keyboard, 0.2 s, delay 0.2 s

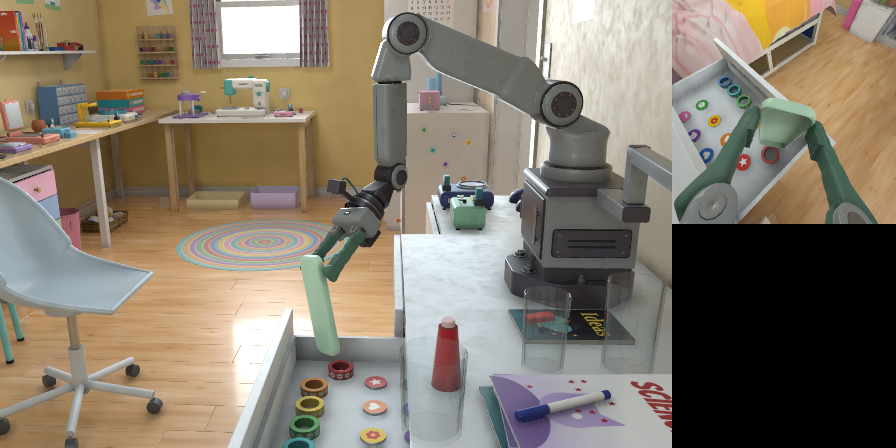R -31 355 1004, -58 61 -54, -53 22 82, 58. Camera 452, 0 27 96, 100 2 0

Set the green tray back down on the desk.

> d8 r16 w15 i6 e8 l8 x13
